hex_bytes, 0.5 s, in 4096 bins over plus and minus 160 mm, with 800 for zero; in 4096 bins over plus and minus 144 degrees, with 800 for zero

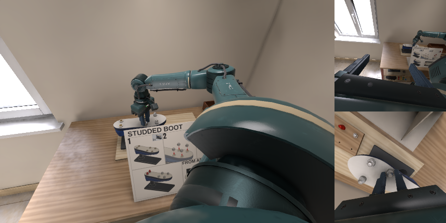R -110 455 502, -1 100 -1, -55 -1 -83, 24. L -374 31 -198, -15 45 88, 99 13 11, 110. Base. Head -54 38. Camera 632, 0 62 79, 100 0 0

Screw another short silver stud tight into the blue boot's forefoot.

800800800800800806EC7800800800800800800000800800800800800
